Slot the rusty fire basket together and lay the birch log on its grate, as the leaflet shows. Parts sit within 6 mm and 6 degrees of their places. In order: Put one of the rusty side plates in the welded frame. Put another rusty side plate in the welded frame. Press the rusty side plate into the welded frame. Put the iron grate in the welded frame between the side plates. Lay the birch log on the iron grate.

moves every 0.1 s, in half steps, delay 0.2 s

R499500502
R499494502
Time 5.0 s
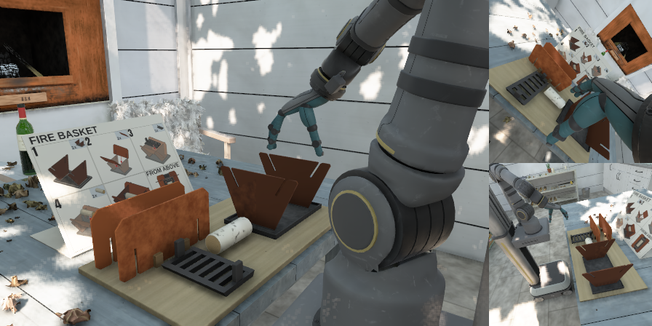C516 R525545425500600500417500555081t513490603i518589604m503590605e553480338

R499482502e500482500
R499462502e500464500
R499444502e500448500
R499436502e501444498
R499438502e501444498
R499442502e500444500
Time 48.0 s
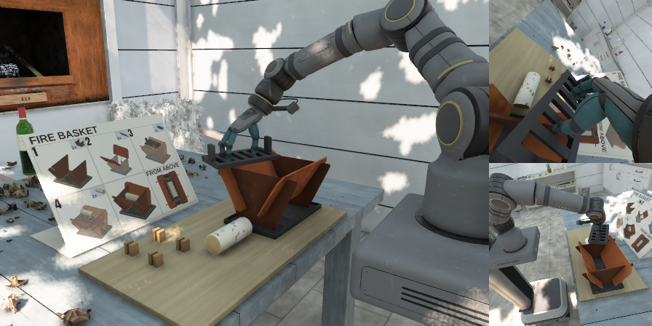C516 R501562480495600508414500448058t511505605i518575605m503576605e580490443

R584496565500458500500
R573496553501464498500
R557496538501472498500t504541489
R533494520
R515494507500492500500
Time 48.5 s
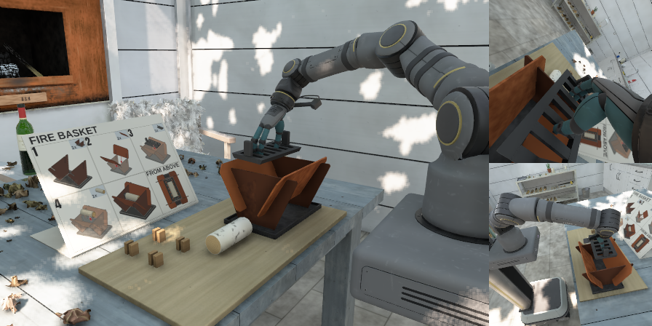C516 R518562495491599506435499424058t511505605i518575605m503576605e581502450

hold
hold
hold
hold
hold
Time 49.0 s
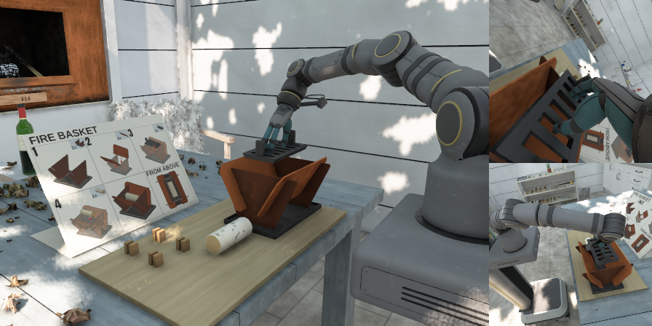C516 R523563498491599506441500419058t511505605i518575605m503575605e580505452

Rt505542489m500484497
R500494497
hold
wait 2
R501512498498498499500
R500532500497496497500
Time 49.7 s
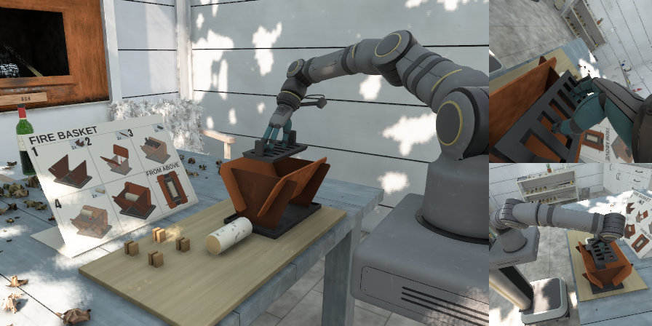C516 R522563497491599506441500419058t513505605i517575605m503575605e580505452

R500558500
R499574502
R500582500
R501584498
R501572498
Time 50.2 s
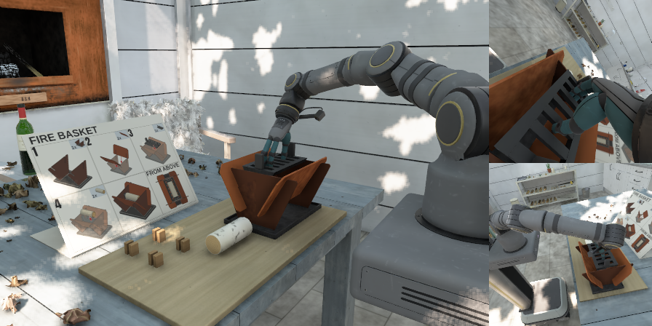C516 R522573498492600504443499418058t513505605i517575605m503575605e578510453

R501558498
R500540500
R500526500
R500512500
hold
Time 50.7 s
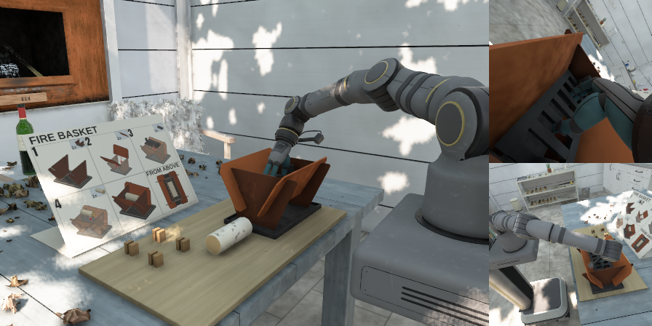C516 R522588498492600504443499418058t513505605i517575605m503575605e577518454

hold
R501502498t501532494i500478498m500488498
R501504498t500511500i500493500m500496500
Rt500499500i500501500m500501500
R500498500i500501500m500502500
R500480500t501499500i500502500m500503500
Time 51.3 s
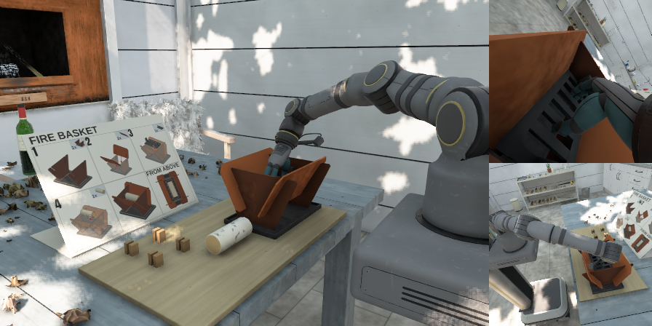C516 R522589498492600504442499418059t512503605i517575605m503575605e577520454

R500454500t501499500i500502500m501503500
R498416499500508500500t501495499i500505500m501506500
R500392497498518499500t500493499i500506500
R497386492498532499500t500497500i500503500m500502500
R490398487497542497500i500499500m500499500
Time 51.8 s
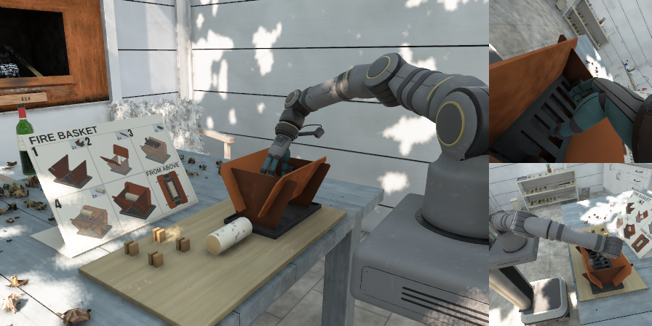C516 R522580498492600505441499419069t513499604i517581605m503581605e577516454

R481422473496546499500t500502501i500497500m500497500
R473446464496548499500t500502500i500497500
R465472449497548500500t500502500
R457492439497550500500
R452504433497550500500
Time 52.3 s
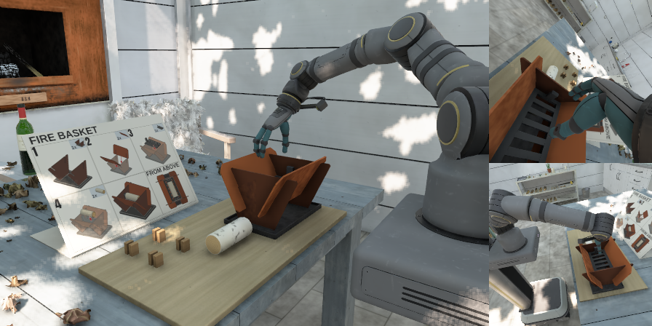C516 R519563493495600505419499441068t513499604i517580605m503579605e585497449

R451510431497548500500
R452512430497548500500
R452512430497548500500
R452512430496548499500
R451512431496548499500
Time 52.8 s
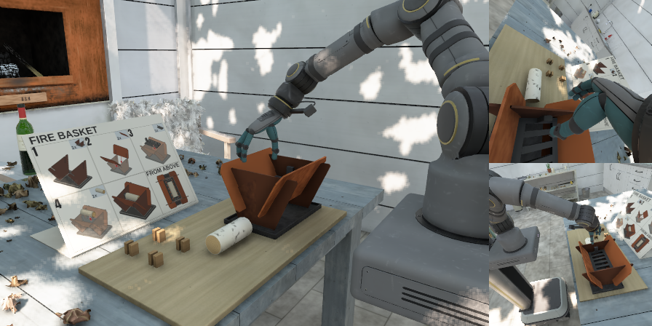C516 R509564479497600504404498473067t513499604i517579605m503579605e587484440

R452516433497548500500
R454522437497550500500
R460532442497548500500
R462542449497548500500
R468554457498548499500
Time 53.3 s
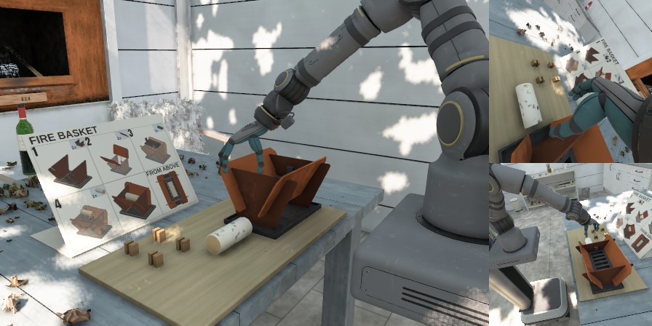C516 R500567464499600503400498509067t513499604i517579605m503579605e581476430

R475564465498548499500
R483576474498548499500
R487584481497546500500
R494580489498538499500
R498566496498530499500
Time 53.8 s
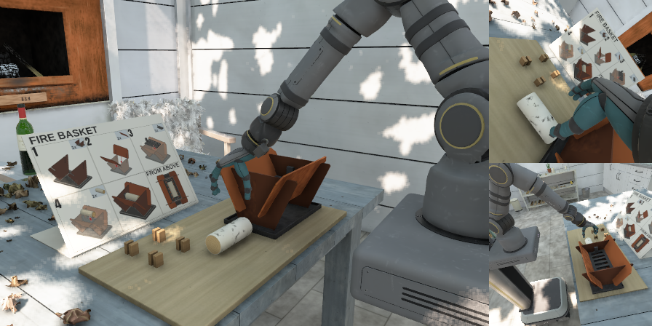C516 R494580456500600501410499543067t513499604i517579605m503579605e568475424

R500540500
R502520501
R500506500500502500500
R500500500
hold
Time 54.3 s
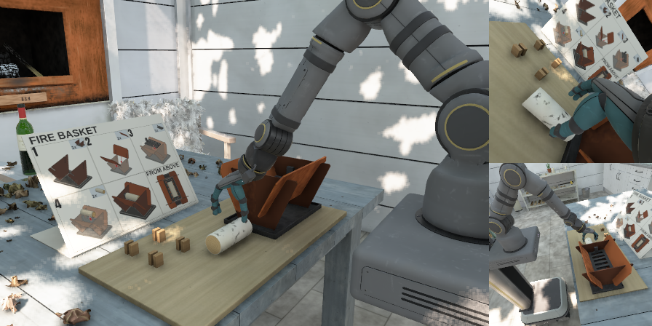C516 R493591455500600500418500557067t513499604i517579605m503579605e558480424

R500500500t500504500i500498500m500497500
R502512501t500506500i500496500m500495500
R502528501i500496500m500495500
R500546503t500506500i500496500m500495500
R499556502t500505500i500496500m500495500
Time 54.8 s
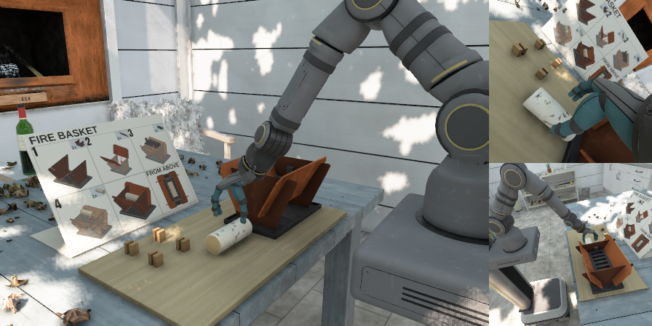C516 R493592455500600500418500557060t513503604i517576605m503576605e558481424

R499554502t500505500i501495500m500495500
R500546500t500505500i501496500m500495500
R502528501t500505500i500495500m500495500
R502514501i500495500m500500501
Rt499500500i499500500m500499500
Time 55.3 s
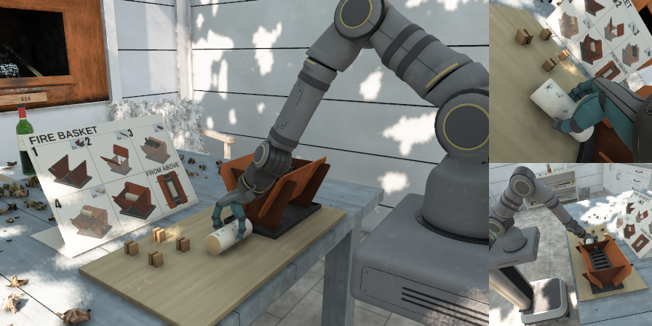C516 R493602455500600500418500557046t513510604i518570605m503569605e555488430

Rt500508499i500496499m500497499
Rt501516498i500491499m500494498
Rt501521496i500487498m500493498
hold
R500496500t501521496i500486498m500491498
R500482500500500503500
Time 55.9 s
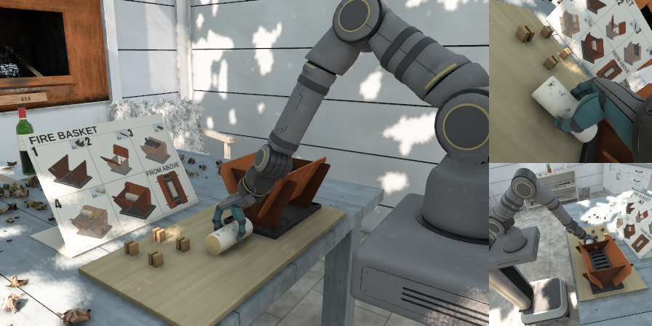C516 R493603455500600500418500557043t513512604i518568605m503568605e555489431

R500464500
R502432501
R502406501500502500500
R501386498
R500378500
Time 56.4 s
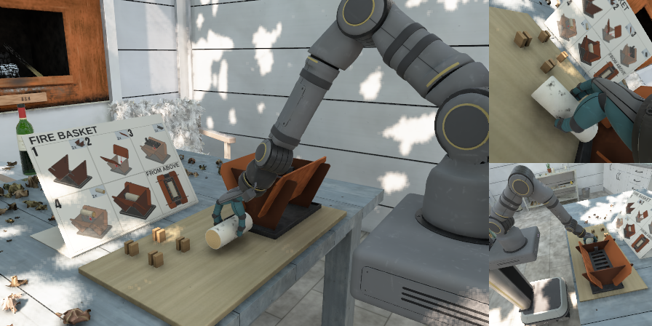C516 R493599455499600500418499557042t513513604i518567605m503567605e557486430

R503384503
R505390507
R514396517
R522398532
R538410557
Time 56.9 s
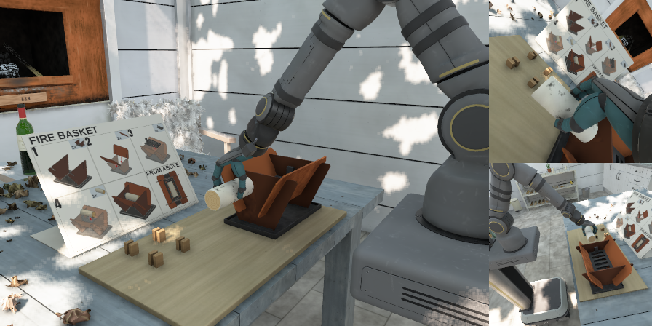C516 R494575456499600500418499558042t513513604i518567605m503567605e562472412

R552426577
R565452593
R573474602500502500500
R575492607
R576500608e504514548
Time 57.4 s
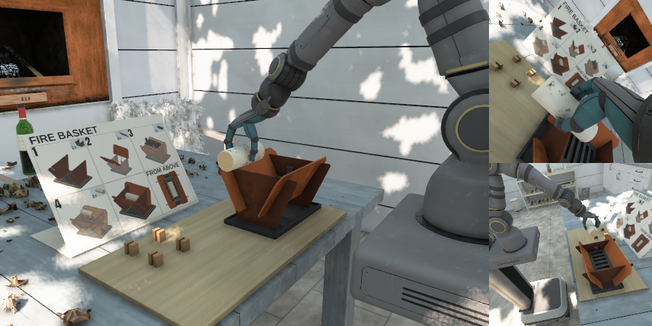C516 R502557467499600500419500558042t513513604i518567605m503567605e569467406

R573504605
R568504598
R557504584
R543502563
R525500538
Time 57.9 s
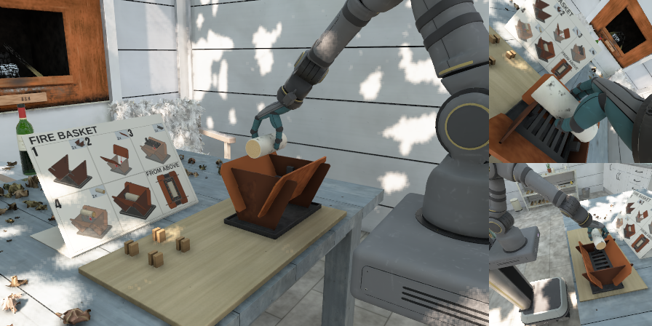C516 R517557489499600500419499559042t513513604i518567605m503567605e570470416

hold
Rt503521496i499487498m500492499
R500500500
hold
R500502500
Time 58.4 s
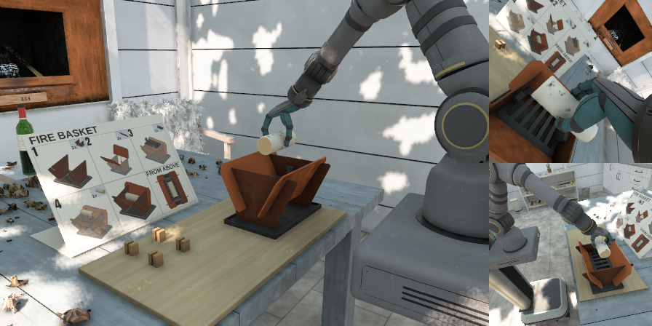C516 R523557497499600500419499559042t513513604i518567605m503567605e571472421

R499516502
R497534500500502497500
R496558502
R497574500t500521495
R500584500500500500500
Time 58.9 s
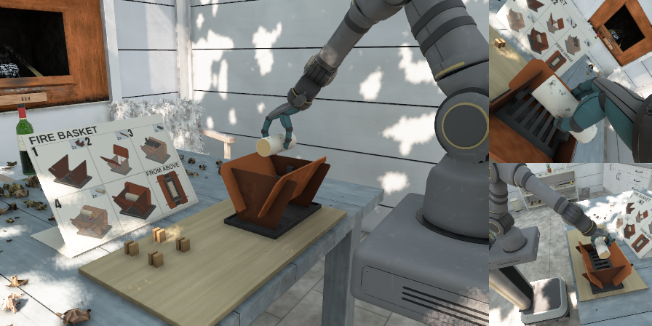C516 R523560497499600500419500559042t514512604i518567605m503567605e570473422

R502584501
R502574501
R500562500
R500546500
R500532500
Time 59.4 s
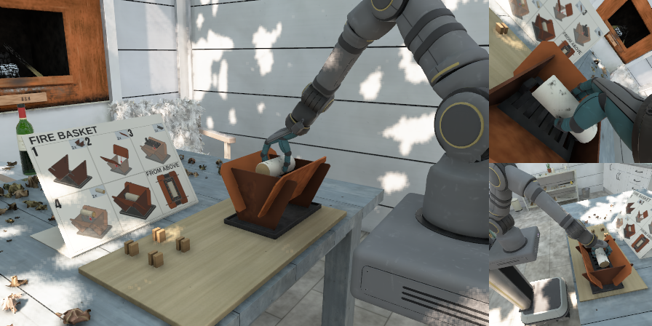C516 R522576497500600500419500559042t514513604i518567605m503567605e570479430

hold
R500506500
hold
Rt500520496
hold
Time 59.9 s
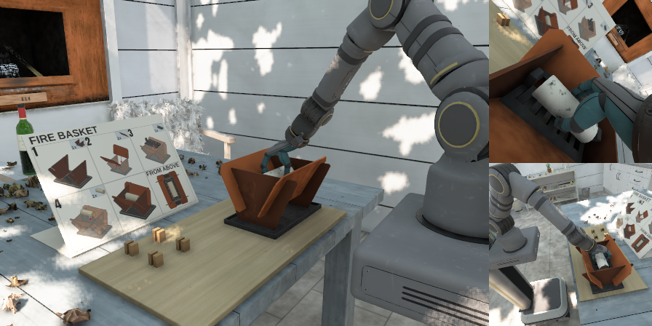C516 R522583498500600500419500559042t514513604i518567605m503567605e571482434

Rt500515498i500490499m500494499
R500504500t500505500i500497500m500498500
Rt501500500i500501500m500501500
Rt501499500i500502500
Rt501499500i500502500m500502500
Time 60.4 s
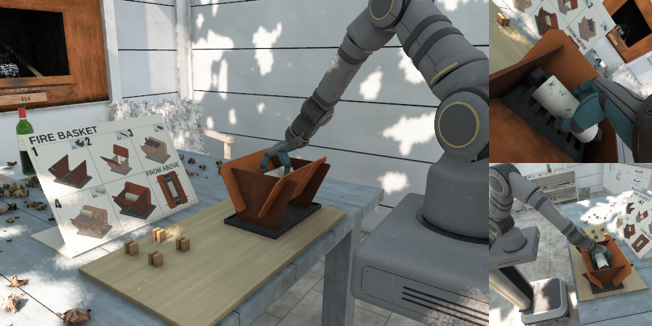C516 R522583497500600500419500559043t513512604i518567605m503567605e571482434

Rt500498500i500503500m500503500
R500496500t500494500i500505500m500506500
R500478500t499489500i500510500m500510500
R500456500t499486500i500512500m500512500
R500426497
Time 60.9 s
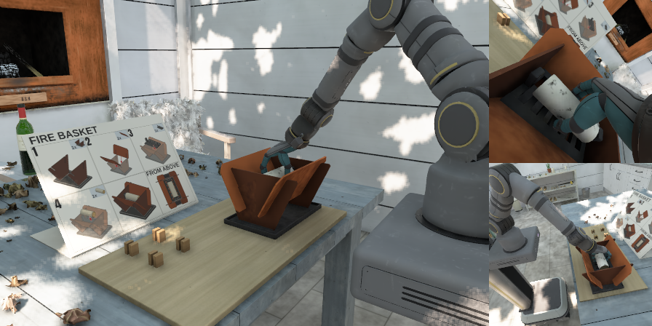C516 R522583497500600500419500559050t514509604i518571605m503571605e571482434

R499404492t500495500
R499386480
R499380470
R499382465
R499390465
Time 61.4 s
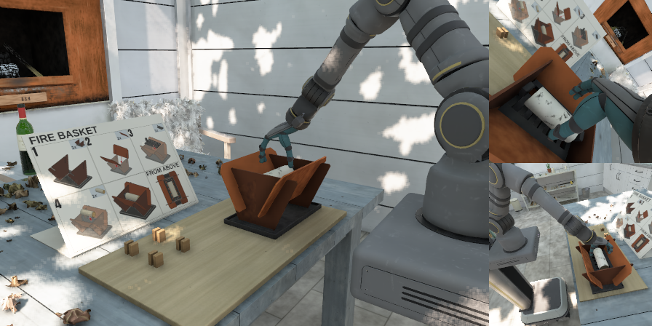C516 R522568496500600500419500559075t513495604i518583605m503583605e570475425

R499408470
R500430479
R499458489
hold
hold
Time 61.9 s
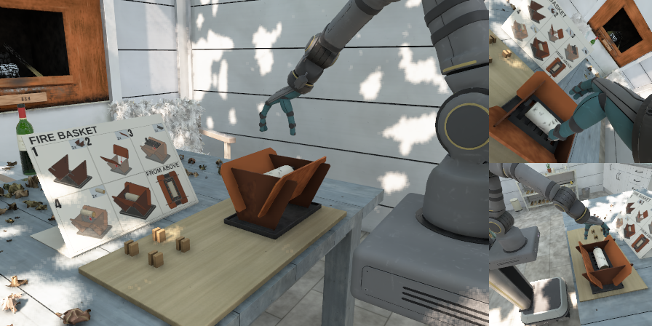C516 R522547489500600500419500559075t513496604i518583605m503583605e575467412

hold
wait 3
R500502503
hold
hold
hold
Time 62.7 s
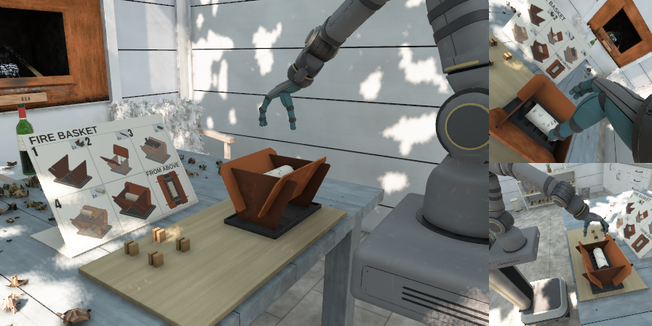C516 R522544489500600500419500559075t513496604i518583605m503583605e575466411

hold
hold
hold
hold
hold
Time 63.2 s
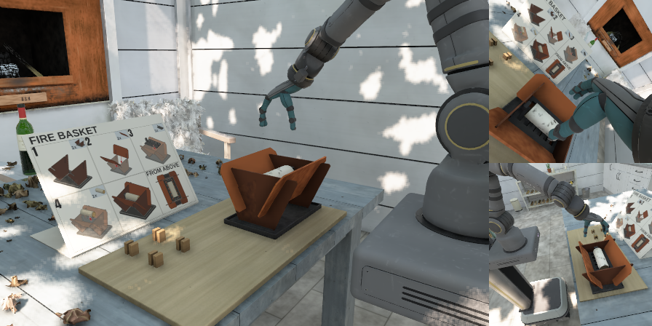C516 R522545489500600500419500559075t513496604i518583605m503583605e575466411

hold
hold
hold
hold
hold
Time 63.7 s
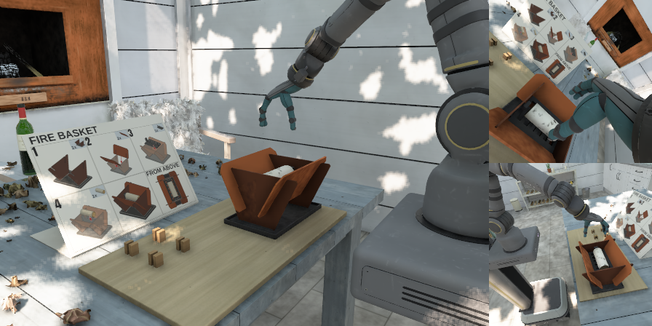C516 R522545489500600500419500559075t513496604i518583605m503583605e575466411

done
